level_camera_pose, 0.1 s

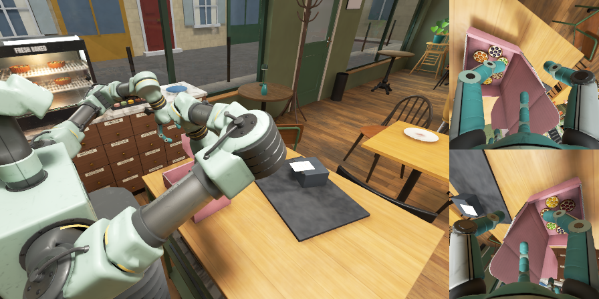R -27 454 613, 32 92 23, -90 21 38, 74, tips 0 -45 146, 38 22 146, -40 23 147. L -195 455 836, 31 92 25, -12 -22 97, 73, tips 0 45 147, 38 -22 147, -39 -22 147. Base. Camera 687, 0 54 84, 100 0 0
R493613403532592523410521538074t500500500i500500500m500500500 L451614459531592525488478597073t500500500i500500500m500500500 B500500500

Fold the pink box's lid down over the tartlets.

R495609399531592523408524529074 L447609462531592524497476597074
